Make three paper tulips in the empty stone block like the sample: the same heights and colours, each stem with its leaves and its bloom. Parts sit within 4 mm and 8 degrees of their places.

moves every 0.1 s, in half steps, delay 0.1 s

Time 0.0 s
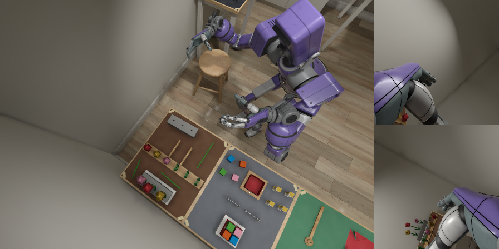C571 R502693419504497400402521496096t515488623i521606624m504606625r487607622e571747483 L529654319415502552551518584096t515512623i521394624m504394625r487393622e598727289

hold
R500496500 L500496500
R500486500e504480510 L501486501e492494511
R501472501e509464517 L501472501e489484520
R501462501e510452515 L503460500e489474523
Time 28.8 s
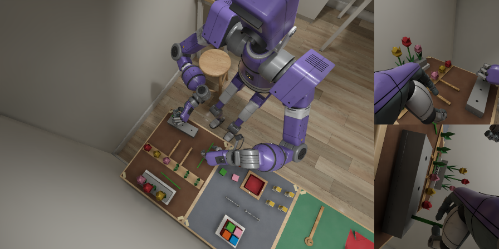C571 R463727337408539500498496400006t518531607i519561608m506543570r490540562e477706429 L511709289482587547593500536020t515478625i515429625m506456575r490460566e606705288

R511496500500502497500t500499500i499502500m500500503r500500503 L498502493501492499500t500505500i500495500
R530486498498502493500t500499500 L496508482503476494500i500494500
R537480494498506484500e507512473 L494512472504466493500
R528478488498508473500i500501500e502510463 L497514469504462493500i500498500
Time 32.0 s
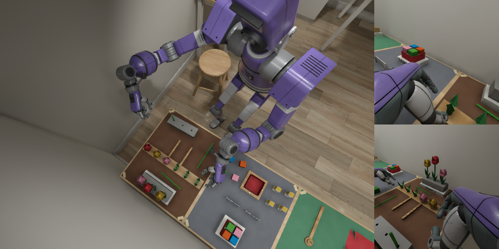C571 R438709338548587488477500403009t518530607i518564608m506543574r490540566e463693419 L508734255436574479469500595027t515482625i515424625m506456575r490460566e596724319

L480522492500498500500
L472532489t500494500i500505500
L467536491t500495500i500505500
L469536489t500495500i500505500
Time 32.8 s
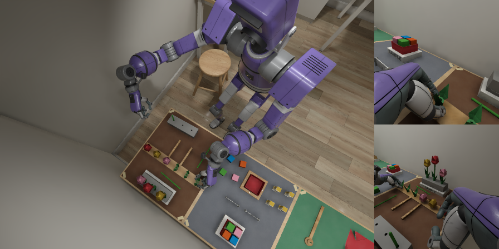C571 R438709338548587488477500403009t518530607i518564608m506543574r490540566e463693419 L499745252437574478468500595010t515471625i515434626m506456574r490460566e588724319

Lt499495500i500505500
Lt499495500i500505500
Lt500500499i501506500
Lt500496499i500503499
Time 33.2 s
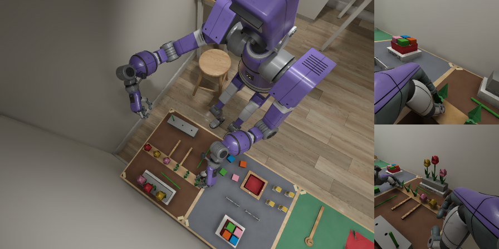C571 R438709338548587488477500403009t518530607i518564608m506543574r490540566e463693420 L499744252437574478468500595005t515467625i515439626m506456574r490460566e588724319

Lt501491497i501507497m500500498r500500498
Lt501485496i501509496m500500497r500500497
L500490500500502500500i502511497e507498490
L500470500500506500500t501487496i502510497m500500497r500500497
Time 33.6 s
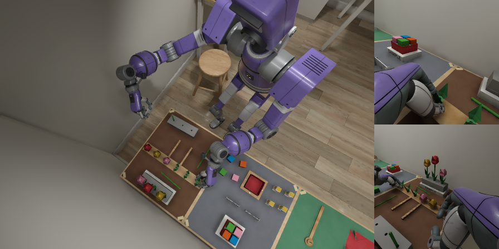C571 R438709338548587488477500403009t518530607i518564608m506543574r490540566e463693419 L499745252437574478468500595003t515466625i516440625m506456572r490460564e588724319

L499450504500514500500i502511496m500500497r500500497
L497438514499526499500m500500497
L492436528499536499500t501490497i501510497m500500497r500500497
L486436540500540500500t501494498i500506498m500500497e526484459
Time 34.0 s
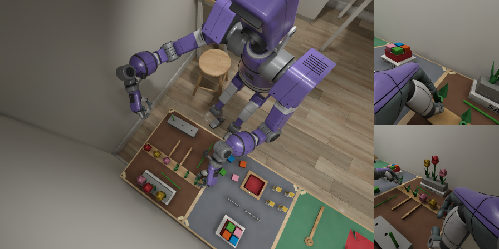C571 R438709338548587488477500403009t518530607i518564608m506543574r490540566e463693419 L498734254435575486480501598002t515465624i516440625m506456569r490460561e591723315

L479440553500540500500m500500497r500499498e519484463
L475446563500538500500i501507498m500500497e509486467
L471452570501538499500i501506499r500499499e500488475
L468458575503540500500t501493498i501507498r500499499e491488477
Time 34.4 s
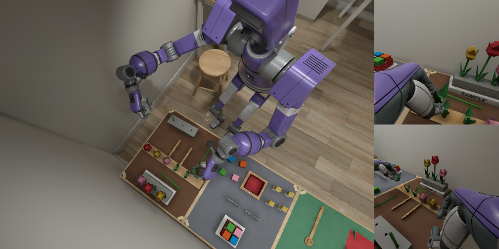C571 R438709338548587488477500403009t518530607i518564608m506543574r490540566e463693419 L494722266434575505508501600003t515466624i516440625m506456565r490459559e594720307

L464462580503540500500t501492498i501508498r500499499e486490483
R500500500 L462468585503540500500t501491498i501509497m500499499r500499499e479492485
L459472588503538500500t501490497i501510497r500499498e472494489
L457474590501538501500t502489497i502510497m500499498e466494492
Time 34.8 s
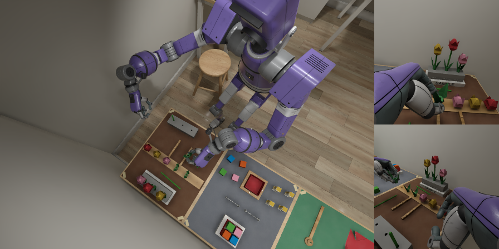C571 R438709338548587488477500403009t518530607i518564608m506543574r490540566e463693419 L487715284438575524536499593003t515466624i516440625m506455564r490458557e591718304

L456476591501538501500t501490497i501509497e460494495
L455480595504540501500t501492498i501508498e455494498
L455484595504538501500t501491497i501509497e453494502
L455486598501540501500t501492498i501508498
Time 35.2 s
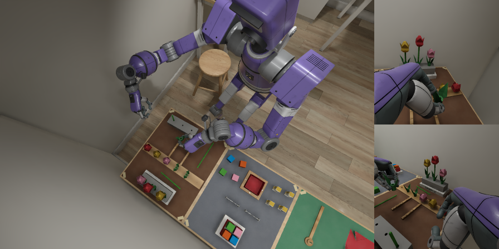C571 R438709338548587488477500403009t518530607i518564608m506543574r490540566e463693419 L478710304447574541560498580003t515466624i515440626m507455563r490457556e583717303

L455488595500540503500t501493498i501507498
L457490593501540501500t501492498i501508498m500501501
L462496583501538501500t501491497i502509497e455484492
L467504574499538501500t501489497i502510496m500501500e464474476
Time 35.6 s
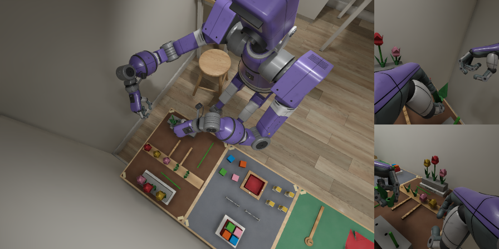C571 R438709338548587488477500403009t518530607i518564608m506543574r490540566e463693419 L469708325460573555580499560003t515466624i515440626m507455563r490457556e572715304

L475518557497534500500i502511496m500500499e476478479
L482532538497532500500t501488496
L490534519499522501500
L497518506
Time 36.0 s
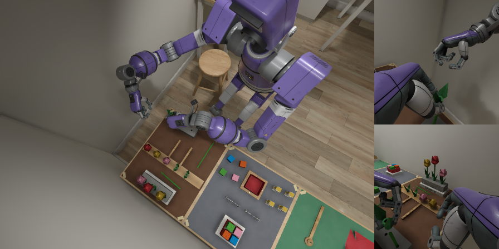C571 R438709338548587488477500403009t518530607i518564608m506543574r490540566e463693419 L465713336474574562592500539003t515465624i516440625m507455563r490457556e566711300

L500504500500502500500t501491497i501509497
Lt501494498i501506498
Lt500495499i500505499m500500502r500500501
L500504500t501495499m500500503r500501502
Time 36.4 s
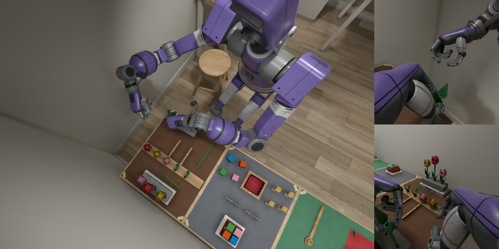C571 R438709338548587488477500403009t518530607i518564608m506543574r490540566e463693419 L465714336475574562593500537003t515466624i516440625m507455563r490457556e566711300

L504510501500498497500r500501503
L504516501m500500502
L501520501
L500530500
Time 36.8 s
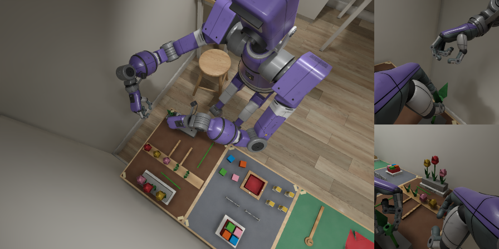C571 R438709338548587488477500403009t518530607i518564608m506543574r490540566e463693419 L465716336476575562593499538003t516466624i515440626m507456566r490458559e567711301

L500546500
L500560500
L500568500
L500564500
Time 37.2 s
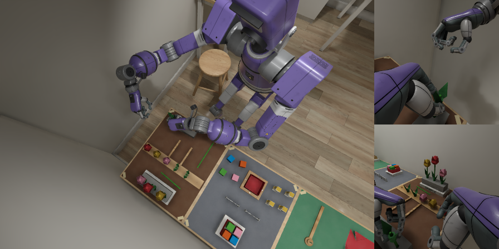C571 R438709338548587488477500403009t518530607i518564608m506543574r490540566e463693419 L465726336476575562593499538004t516466625i515440626m507456566r490458559e570713303

L499552499
L499534499
L500514500
hold
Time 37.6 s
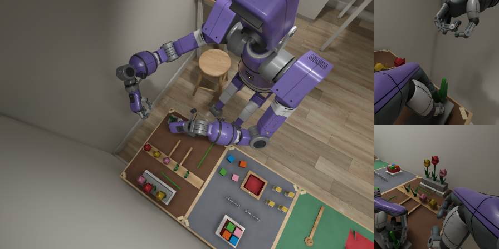C571 R438709338548587488477500403009t518530607i518564608m506543574r490540566e463693419 L465736336476575562593499538004t516466625i515439626m507456566r490458559e573716305

hold
hold
L500502500t500497499i501503499
Lt500499500i500501500
L500502500t500501500i500499500
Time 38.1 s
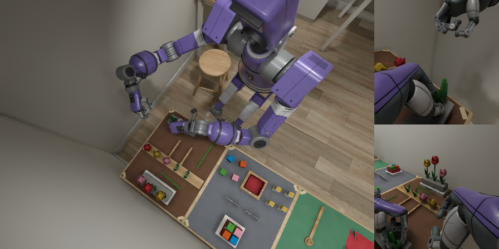C571 R438709338548587488477500403009t518530607i518564608m506543574r490540566e463693419 L465736336476575562593499538004t516466625i515439626m507456566r490458559e573716305

Lt500502500i499498500
Lt500502500i499498500
Lt500503500i499497500
Lt500507500i500494500m500500502r500501503
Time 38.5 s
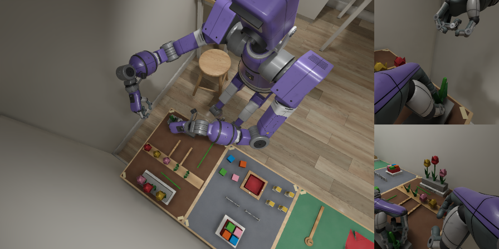C571 R438709338548587488477500403009t518530607i518564608m506543574r490540566e463693419 L465736336476575562593499538007t515468625i515437626m507455566r490458559e573716305

Lt500506500m500499503r500501505
Lm500501506r500501505
Lr500501504
Rt500501499i500498499 L503490491t500502500i500498500m500501504
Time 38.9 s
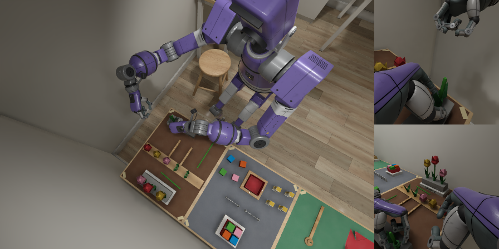C571 R438709338548587488477500403009t518530607i518564608m506543574r490540566e463693419 L465736336476575562593499538016t515475625i515432626m507455569r490459563e573716305

Rt500504498i500496498m500500498r500500499 L511468474
R510506493500496500500t500501500i500499500m500500501r500500501 L519450457499498496500m499500502r500500501
R529518478497484503500t500503499i500498499m500500499r500500499 L523444450497492486500
R550528465497474506500t500499501i500501501m500500501r500500501 L535446444495488479500
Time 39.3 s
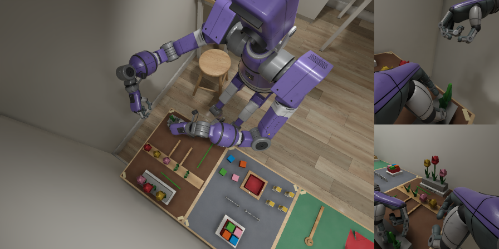C571 R438709337548587488477500403005t518533605i518562607m506543573r490540565e464693419 L467731332476575561592498538018t515476625i515430626m507456573r490460565e574714302

R566530455496468507500 L550452440497486475500e509468450
R576530451496466507500 L566460433500488475500
R583530447496464507500 L575466428503492477500
R583528447496466507500 L578472431504498484500
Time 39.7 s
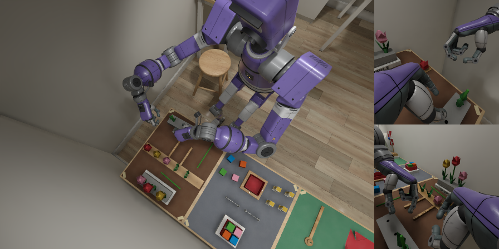C571 R451715329546589496499496400006t518532606i518563608m506543574r490540566e466697412 L477720319483580558587484547018t515476625i515430626m506457574r490460566e576708292

R584528445496466507500 L580476430507500490500
R586528444497466509500 L582478430507502493500
R583528444497466509500 L582480430506504497500
R586530444496466507500 L585482430506506500500
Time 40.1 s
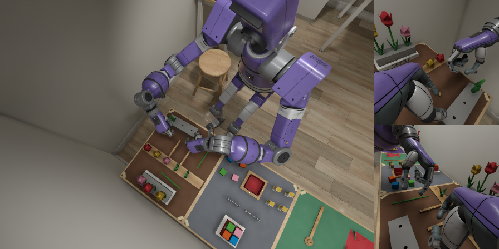C571 R468721318541591505524495403006t518532606i518563608m506543574r490540566e469701402 L494715305489579561584475547018t515476625i515430626m506457574r490460566e589703284

R584530445496466507500 L584486431503508503500
R584530445497466509500 L585486432500508506500
R584532448499466507500 L587488434497508509500
R586534449499466507500 L590490437492510511500
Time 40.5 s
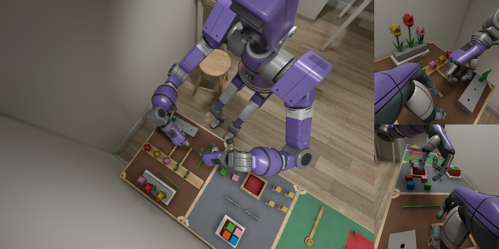C571 R485728306533594512548495412006t518532606i518563608m506543574r490540566e475702389 L512711290490577563587476543018t515476625i515430626m506457574r490460566e608696280

R587538451499466507500 L590492439486510514500
R581540454497466509500 L581492445479510516500
R576546459499466507500 L570490454472508517500
R565550465499466507500 L552492467475506514500
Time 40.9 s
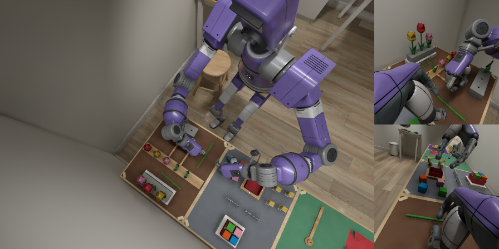C571 R502736296524595519568497427006t518532606i518563608m506543574r490540566e482701375 L530710277486582556592489539018t515476625i515430626m506457574r490460566e627688282

R546552475500470506500e529480450 L525496486486504509500
R525544488499478504500e514480466
R507524496499488501500e504488484
R501506499
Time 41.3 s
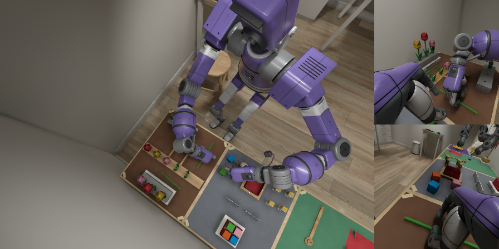C571 R513746291516596523582500443006t518532606i518563608m506543574r490540566e489697364 L536708272481587546593501536018t515476625i515430626m506457574r490460566e635685285

hold
hold
R500502500
R500506500
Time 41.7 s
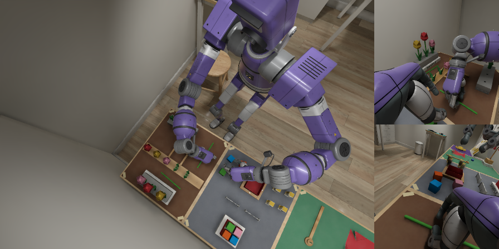C571 R513747291516596523583500444006t518532606i518563608m506543574r490540566e489697363 L536709273481587546593501536018t515476625i515430626m506457574r490460566e635685285

R500510500
R500512500e496496499
R500512500e494494500
R497512500e496496499
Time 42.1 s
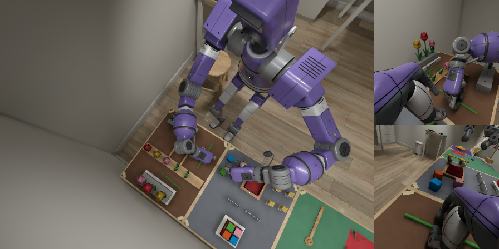C571 R513748291516596523583500444006t518532606i518563608m506543574r490540566e489697363 L536709272481587546593500536018t515476625i515430626m506457574r490460566e635685285

R500512500
R500512500
R501512501
R500512500e497496500
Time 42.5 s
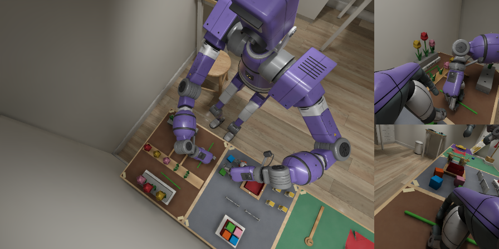C571 R513751291516596523583500444006t518532606i518563608m506543574r490540566e489697363 L536709272481587546593500536018t515476625i515430626m506457574r490460566e635685285

R500500500e500500500
hold
hold
hold
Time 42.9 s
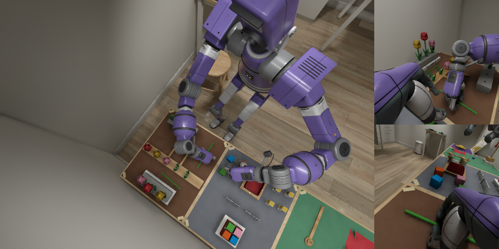C571 R513751291516596523583500444006t518532606i518563608m506543574r490540566e489697363 L536709272481587546593500536018t515476625i515430626m506457574r490460566e635685285

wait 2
Ri500499500
Rt499505500i500495500
hold
Rt500504500i501495500
Ri500495500
